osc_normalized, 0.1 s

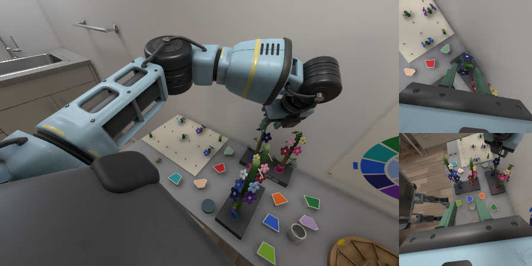R 463 -91 328, -9 67 -73, 99 12 0, 42. L 615 163 208, 27 32 -91, 77 -64 0, 39. Base. Head 44 42. Camera 176 58 526, 53 52 -67, 70 -71 0

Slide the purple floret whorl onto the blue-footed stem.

[0.000, 0.000, 0.000, 0.000, 0.000, 0.000, 0.24, -0.060, 0.023, 0.064, 0.001, 0.005, -0.038, 0.55, 0.000, 0.000, 0.000, 0.000, 0.000]
